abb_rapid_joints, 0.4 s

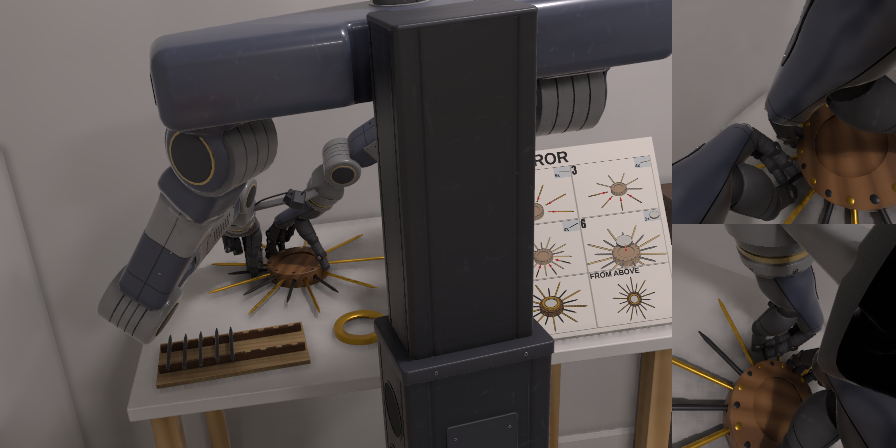R joints 3 84 -123 68 69 -25 42, 543 82 831, -1 0 -100, 72 70 0, 96, tips 15 -18 121, 21 111 121, 4 111 123, -13 104 122, -28 102 103. L joints 45 37 -75 86 19 -63 28, 555 166 822, 0 1 -100, -99 10 0, 5, tips 14 -36 124, 24 -56 126, 6 -56 125, -10 -43 56, -22 -42 51. Torso joints 603. Base. Camera -773 248 1479, 90 -17 -40, -22 -97 -9
T_ROB_R: MoveAbsJ [3.3,83.9,-122.6,67.6,68.9,-24.9,42.4], vmax, fine, tool0;
T_ROB_R: g_MoveTo 96.0;
T_ROB_R: Set_thumb [14.9,-18.0,120.7];
T_ROB_R: Set_index [21.3,111.3,121.5];
T_ROB_R: Set_middle [4.2,110.7,122.5];
T_ROB_R: Set_ring [-12.8,104.5,121.7];
T_ROB_R: Set_little [-28.1,102.2,103.5];
T_ROB_L: MoveAbsJ [45.3,37.5,-74.9,86.5,19.2,-63.1,27.7], vmax, fine, tool0;
T_ROB_L: g_MoveTo 5.2;
T_ROB_L: Set_thumb [14.0,-35.8,124.1];
T_ROB_L: Set_index [23.9,-55.6,125.8];
T_ROB_L: Set_middle [6.1,-56.3,125.1];
T_ROB_L: Set_ring [-9.8,-43.1,55.8];
T_ROB_L: Set_little [-22.0,-42.2,50.9];
Set_torso [602.6];
Set_base [0.0,0.0,0.0];

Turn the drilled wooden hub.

T_ROB_R: MoveAbsJ [3.3,83.8,-122.6,67.4,68.9,-24.8,42.4], vmax, fine, tool0;
T_ROB_R: Set_thumb [13.2,2.0,125.7];
T_ROB_R: Set_index [20.7,102.3,124.5];
T_ROB_R: Set_middle [4.2,107.0,123.3];
T_ROB_R: Set_ring [-12.6,99.8,122.7];
T_ROB_R: Set_little [-28.4,103.5,102.7];
T_ROB_L: MoveAbsJ [45.2,37.5,-74.9,86.5,19.2,-63.1,27.7], vmax, fine, tool0;
T_ROB_L: g_MoveTo 10.0;
T_ROB_L: Set_thumb [14.2,-34.7,124.1];
T_ROB_L: Set_index [24.0,-59.8,125.6];
T_ROB_L: Set_middle [6.1,-59.0,125.0];
T_ROB_L: Set_ring [-9.8,-41.1,59.8];
T_ROB_L: Set_little [-21.5,-40.7,53.4];
Set_base [0.1,-0.2,0.0];
